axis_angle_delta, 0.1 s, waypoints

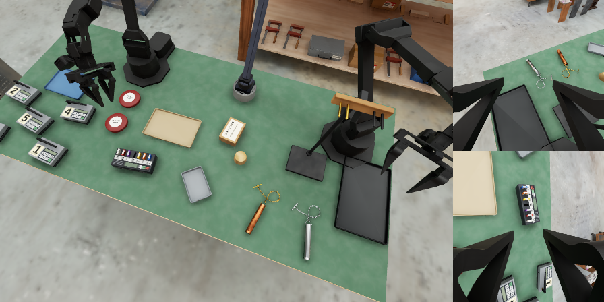R 373 -347 209, 46 32 -83, 86 8 51, 39. L 294 507 266, 70 -23 -67, -37 -92 -7, 66. Camera 603 176 779, -37 -16 -92, -41 91 1

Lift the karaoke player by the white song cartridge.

right position: 1.5 -0.1 -1.3; rotation: -0.62 -0.32 0.72 11.4; gripper: 3.6
left position: 0.0 0.0 0.0; rotation: -0.81 -0.59 0.03 0.1
